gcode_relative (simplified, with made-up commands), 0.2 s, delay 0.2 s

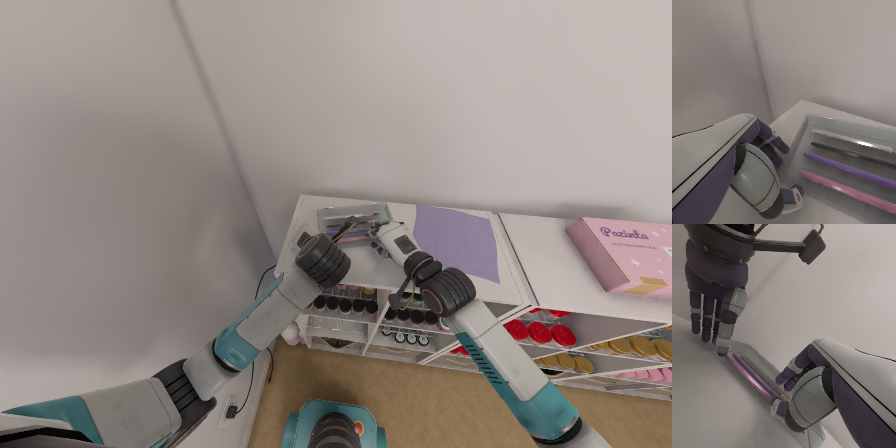R 459 -41 40, 53 38 -76, 62 44 65, 17, tips 14 32 121, 21 64 123, 4 64 123, -12 64 120, -28 66 107. L 443 89 27, 43 -26 -87, -51 -86 0, 37, tips 15 -16 121, 21 -76 123, 4 -61 123, -12 -64 120, -28 -66 108. Camera 108 10 517, 63 8 -77, 13 -99 0

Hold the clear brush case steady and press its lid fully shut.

T1 G91 G1 X1.0 Y-2.0 Z-4.3 A0.0 B0.0 C-0.1 S17.1
T2 G91 G1 X1.0 Y-2.4 Z-0.1 A0.0 B0.0 C-0.1 S34.5
T2 M100 (thumb) -0.1 -1.8 1.0
T2 M100 (index) 0.0 2.8 0.0
T2 M100 (middle) 0.0 2.2 0.5
T2 M100 (ring) 0.0 3.9 0.0
T2 M100 (little) 0.0 5.0 0.0
